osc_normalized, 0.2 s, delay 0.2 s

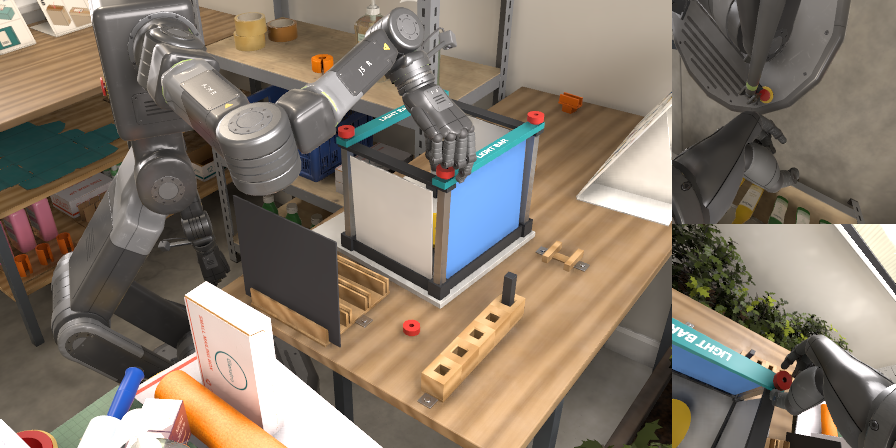R 389 -487 1069, 0 -2 -100, 37 -93 2, 21, tips 15 21 124, 15 72 125, 7 43 74, -10 40 65, -21 39 59. L 55 309 389, 14 72 -68, -8 69 72, 27, tips 15 -17 124, 15 -76 126, 7 -44 74, -10 -40 66, -21 -39 59. Base. Camera -68 -1364 1629, 24 79 -56, 95 -32 -5

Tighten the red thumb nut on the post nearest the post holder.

[-0.010, 0.006, 0.000, 0.006, -0.015, 0.260, 0.55, 0.000, 0.000, 0.000, 0.000, 0.000, 0.000, 0.000, 0.000, 0.000, 0.000, 0.000, 0.000, 0.000, 0.000, 0.000, 0.000, 0.000, 0.000, 0.000, 0.000, 0.000, 0.44, 0.000, 0.000, 0.000, 0.000, 0.000, 0.000, 0.000, 0.000, 0.000, 0.000, 0.000, 0.000, 0.000, 0.000, 0.000, 0.000, 0.000, 0.000]
